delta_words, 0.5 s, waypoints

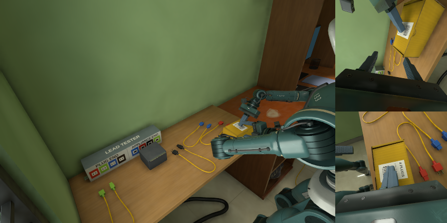R 391 716 906, -53 79 -31, -52 -1 85, 0. L 370 664 792, -47 37 80, 20 93 -31, 70. Base. Camera 814, -5 54 84, 100 9 0

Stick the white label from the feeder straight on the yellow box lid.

R right 11 up 9 near 20 tipaway 0 open 1 L left 38 up 24 near 41 tipaway 0 B500500500
